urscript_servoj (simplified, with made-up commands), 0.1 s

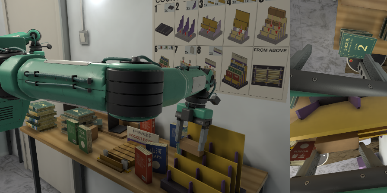R joints 94 83 -99 99 94 -93 21, 471 -556 953, -15 3 -99, -8 -100 -2, 81. L joints 129 85 -114 114 -81 103 -151, 442 490 1096, 1 0 -100, 0 -100 0, 110. Torso joints 628. Base. Camera -147 -945 1283, 70 67 -24, 69 -73 -1
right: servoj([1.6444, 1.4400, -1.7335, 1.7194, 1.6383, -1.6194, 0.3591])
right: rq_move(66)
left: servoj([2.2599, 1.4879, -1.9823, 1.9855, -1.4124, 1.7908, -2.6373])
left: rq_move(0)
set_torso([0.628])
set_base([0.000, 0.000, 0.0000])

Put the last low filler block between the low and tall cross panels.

right: servoj([1.6322, 1.4394, -1.7379, 1.7201, 1.6314, -1.6041, 0.3571])
right: rq_move(80)
